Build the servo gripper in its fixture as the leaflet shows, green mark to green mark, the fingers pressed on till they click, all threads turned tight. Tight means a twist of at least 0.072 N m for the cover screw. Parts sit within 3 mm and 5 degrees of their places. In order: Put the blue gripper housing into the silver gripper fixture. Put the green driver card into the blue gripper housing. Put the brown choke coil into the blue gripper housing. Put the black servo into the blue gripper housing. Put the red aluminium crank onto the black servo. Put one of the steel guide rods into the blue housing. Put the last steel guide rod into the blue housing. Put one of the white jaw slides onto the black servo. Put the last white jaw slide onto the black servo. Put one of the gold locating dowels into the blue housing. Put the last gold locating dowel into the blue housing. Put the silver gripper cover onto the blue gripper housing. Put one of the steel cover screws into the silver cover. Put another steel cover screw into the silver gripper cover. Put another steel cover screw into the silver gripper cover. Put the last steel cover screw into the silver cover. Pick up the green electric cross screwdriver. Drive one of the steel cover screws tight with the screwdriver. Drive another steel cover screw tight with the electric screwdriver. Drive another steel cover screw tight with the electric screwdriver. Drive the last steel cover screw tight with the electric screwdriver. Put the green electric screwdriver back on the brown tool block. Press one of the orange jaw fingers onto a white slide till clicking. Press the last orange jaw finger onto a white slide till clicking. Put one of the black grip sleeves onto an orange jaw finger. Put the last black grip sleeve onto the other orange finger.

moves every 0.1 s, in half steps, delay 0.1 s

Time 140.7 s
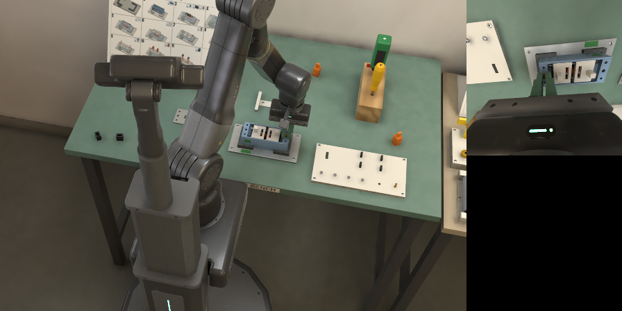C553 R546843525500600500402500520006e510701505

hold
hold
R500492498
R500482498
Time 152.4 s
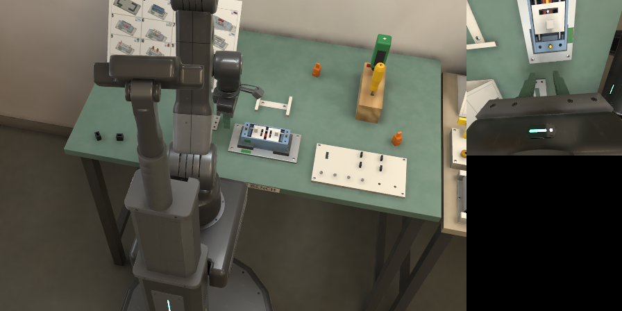C553 R497845541501600500479500402053e480700512

R404530544
R421526539
R444518527
R464510516
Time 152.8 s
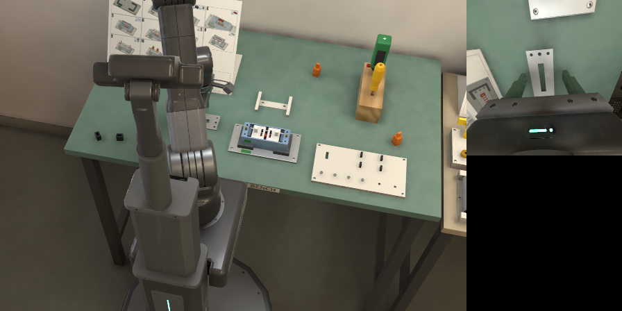C553 R480850550501600500479500402074e469705520

R483504507
hold
hold
hold
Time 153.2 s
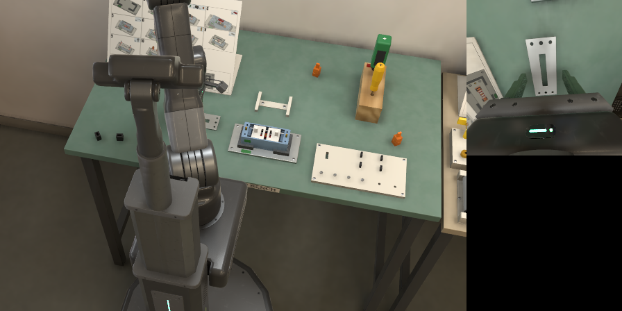C553 R478851551501600500479500402074e467705521

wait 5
R502498498
hold
hold
hold
R502512500
R502524502
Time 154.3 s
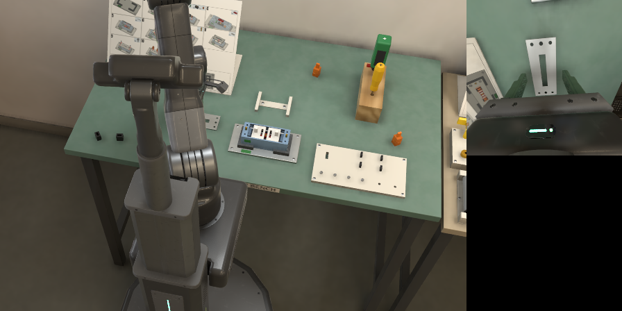C553 R478851551501600500479500402074e467706522

R502528502
R502522500
R500512498
hold
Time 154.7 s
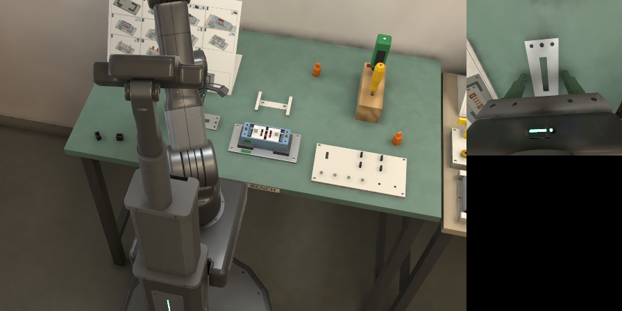C553 R478856551501600500479500402074e467709527

hold
hold
R502500498500500502460
R502500498500500502460
